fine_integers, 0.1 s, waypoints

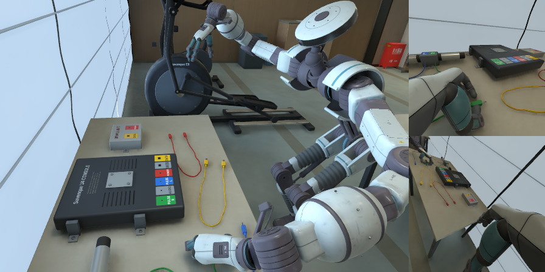R 603 -382 289, 0 0 -100, 87 50 0, 119, tips 21 -14 152, 30 130 154, 6 130 154. L 789 612 0, -10 -57 -82, -98 18 0, 10, tips 25 -37 133, 26 -79 136, 8 -54 93. Base. Camera 947 1106 635, -22 -85 -48, -97 22 5
60299,-38249,28950,15734,27172,11,11900,2132,-1367,15188,2993,12964,15358,578,13029,15450,78872,61186,-19,16811,-20120,5357,952,2451,-3683,13281,2636,-7933,13560,820,-5416,9287,0,0,0

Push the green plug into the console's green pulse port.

60371,-38167,28909,15849,27156,43,11900,2125,-1353,15192,2996,12954,15362,572,13023,15453,78869,61196,-63,16812,-20126,5348,664,2450,-3982,13381,2636,-7533,13560,819,-5417,9299,30,41,7
